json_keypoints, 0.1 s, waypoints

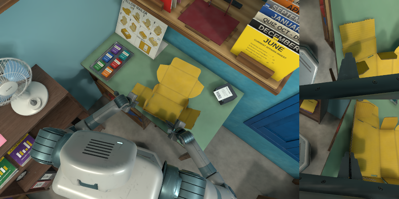R 433 -132 41, 42 49 -77, 91 -22 35, 3. L 505 114 56, 38 -18 -91, 88 -25 41, 0. Base. Camera 90 -107 1369, 33 10 -94, 30 -96 0
{"right": {"points": [382.7, -190.1, 133.0, 422.2, -129.0, 36.8, 442.9, -134.0, 44.9]}, "left": {"points": [460.1, 134.8, 165.1, 513.9, 111.0, 60.1, 496.4, 116.0, 51.8]}, "base": [0.0, 0.0, 0.000]}

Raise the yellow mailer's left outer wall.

{"right": {"points": [381.2, -199.9, 127.8, 422.1, -131.6, 37.5, 440.3, -136.5, 44.2]}, "left": {"points": [392.2, 130.2, 124.7, 480.2, 111.3, 44.8, 466.8, 117.1, 31.1]}}
